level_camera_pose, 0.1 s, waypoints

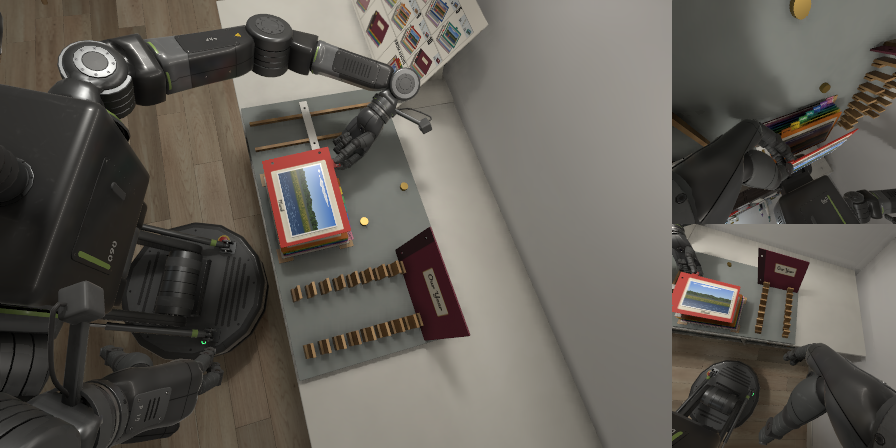R -177 489 -19, -41 88 25, 89 44 -9, 96, tips 15 -12 123, 23 106 124, 6 106 125, -10 40 66, -22 39 60. L 69 686 382, -69 -18 -70, 13 -98 12, 0, tips 15 -41 124, 23 -53 125, 6 -54 124, -10 -43 56, -22 -41 51. Base. Camera 1592, 9 94 32, 100 -9 0
R456622245459588525589544491096t500500500i500500500m500500500r500500500l500500500 L517671345431482430513402512000t500500500i500500500m500500500r500500500l500500500 B500500500

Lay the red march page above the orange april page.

Rr500500501l500500501 L517675345431479431513402517000t502483493i499507497m500506497l501500500
